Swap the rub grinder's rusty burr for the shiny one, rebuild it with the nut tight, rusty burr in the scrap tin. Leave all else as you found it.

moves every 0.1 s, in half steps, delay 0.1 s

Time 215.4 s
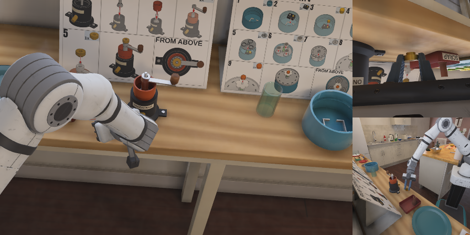C551 R478756453458563566416500446025e463642375

R498510501509500505500
R500510500
R500508500
R500508500
R500508500
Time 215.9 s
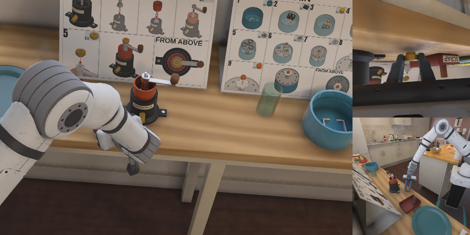C551 R477758454456558569416501446025e467647376

hold
hold
hold
R499498498500500500514
hold
hold
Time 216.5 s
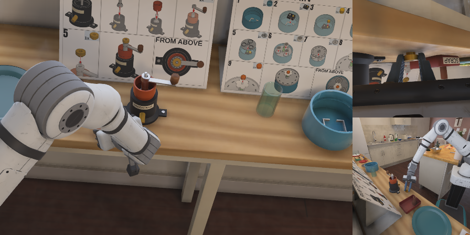C551 R477759453456558569416500446025e467647376

R500500500
hold
hold
R500498500497500500503
R500492500495500497500
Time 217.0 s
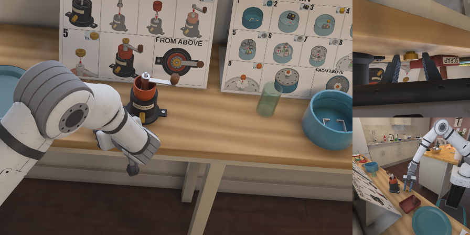C551 R477759453456558569416500446042e467647376

R500488500489500493500
R500484500480498488500
R500484500473496483500
R500484500469492479500
R500486500468488477500
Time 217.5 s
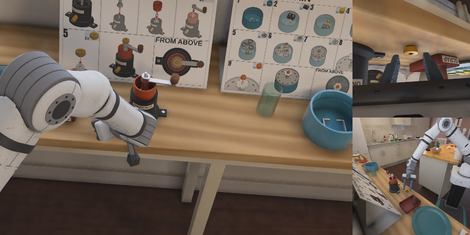C551 R477756453461571559417500445042e462642375

R501488502468486477500
R501492502468484477500
R500494500470480476500
R502494499472476476500
R502496499475474476500
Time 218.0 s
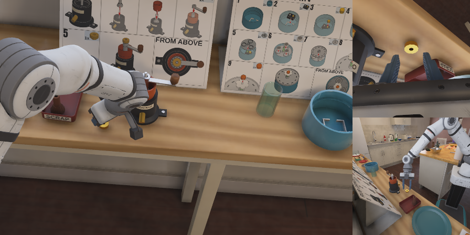C551 R478754453472590532425500434042e454638378

R500498497478474477500
R499500498479472478500
R499502498482468478500
R500502500485466479500
R500502497488464482500
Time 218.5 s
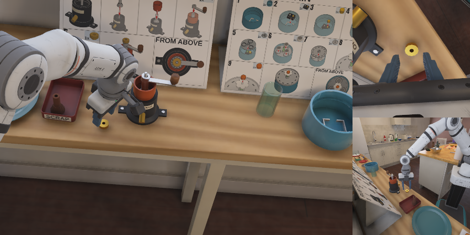C551 R478753453486598510444500417042e449639382

R500500497490464482500
R500500497492462484500
R499500498494460487500
R499500498497458490500
R502500499499460493500
